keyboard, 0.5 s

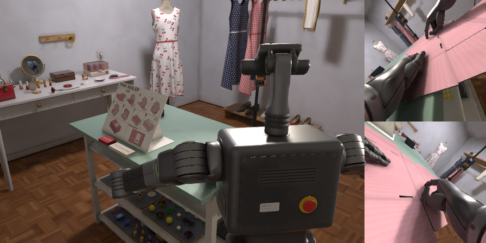R 354 730 1262, -14 91 40, -29 -42 86, 0, tips 33 77 95, 29 109 122, 5 40 64, -10 38 59, -22 37 54. L 165 763 1161, 15 93 33, -41 37 -84, 30, tips 55 -104 75, 25 -144 97, 6 -153 102, -18 -144 98, -40 -123 85. Base. Camera 1516, 0 37 93, 100 0 0

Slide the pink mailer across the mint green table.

R> d3 f2 w3 index 0 2 -1 L> d2 f1 w2 x16 index 2 1 -1 middle -1 0 0 B -30 47 -1.2
